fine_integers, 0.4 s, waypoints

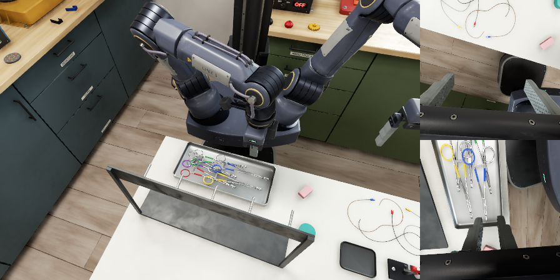R 377 33 133, 1 4 -100, -97 24 0, 22. L 383 379 218, 0 0 -100, 0 -100 0, 110. Camera 782 -28 730, -57 -9 -82, -12 99 -3
37737,3304,13262,-19214,24433,322,2215,38258,37909,21802,31411,15,-31,11000

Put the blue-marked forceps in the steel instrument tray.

37327,3422,14304,-19222,24452,318,2215,38271,37892,21808,31419,14,-16,11000
